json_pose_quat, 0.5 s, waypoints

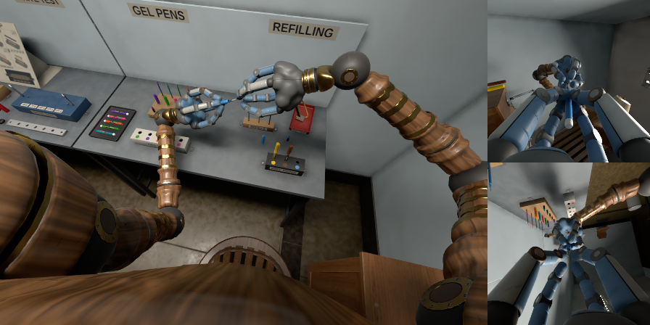R 557 111 341, 2 88 -47, -56 40 72, 18, tips 0 -19 179, 19 0 179, 0 18 179, -18 0 178. L 560 203 292, -2 -87 50, 66 36 66, 7, tips 0 12 178, 13 0 179, 0 -14 179, -13 0 179. Camera 100 14 771, 47 10 -88, 22 -98 0
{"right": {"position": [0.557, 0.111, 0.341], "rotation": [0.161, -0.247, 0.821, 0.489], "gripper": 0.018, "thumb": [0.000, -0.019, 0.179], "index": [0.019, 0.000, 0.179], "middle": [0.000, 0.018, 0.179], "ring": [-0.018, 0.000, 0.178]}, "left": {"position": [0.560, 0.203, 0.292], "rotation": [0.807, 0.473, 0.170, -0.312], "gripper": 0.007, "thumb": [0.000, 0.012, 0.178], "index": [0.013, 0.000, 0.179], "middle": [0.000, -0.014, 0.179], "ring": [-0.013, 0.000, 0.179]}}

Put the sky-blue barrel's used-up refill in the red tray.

{"right": {"position": [0.559, 0.140, 0.325], "rotation": [0.155, -0.247, 0.821, 0.490]}, "left": {"gripper": 0.000, "thumb": [0.000, 0.006, 0.175], "index": [0.001, -0.001, 0.172], "middle": [0.001, -0.004, 0.173], "ring": [0.000, 0.000, 0.171]}}
